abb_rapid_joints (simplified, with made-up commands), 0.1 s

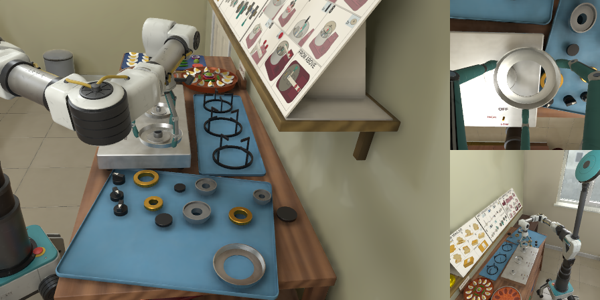R joints 76 79 -64 111 -91 99 6, 426 -366 117, 0 0 -100, -90 -44 0, 122, tips 0 -64 199, 59 35 200, -59 35 200. Torso joints 306. Base. Camera -122 -1160 665, 61 59 -53, 72 -69 8
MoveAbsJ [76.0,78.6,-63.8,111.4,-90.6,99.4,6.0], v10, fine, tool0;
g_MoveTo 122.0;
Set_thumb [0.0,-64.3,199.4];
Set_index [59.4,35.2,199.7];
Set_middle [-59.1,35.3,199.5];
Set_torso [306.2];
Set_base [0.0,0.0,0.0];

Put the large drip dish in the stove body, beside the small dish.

MoveAbsJ [78.6,70.1,-66.5,109.6,-92.5,100.1,12.2], v400, fine, tool0;
g_MoveTo 107.2;
Set_thumb [0.0,-48.1,199.5];
Set_index [35.4,22.2,199.7];
Set_middle [-35.5,21.9,199.5];
Set_base [0.0,-0.2,0.0];
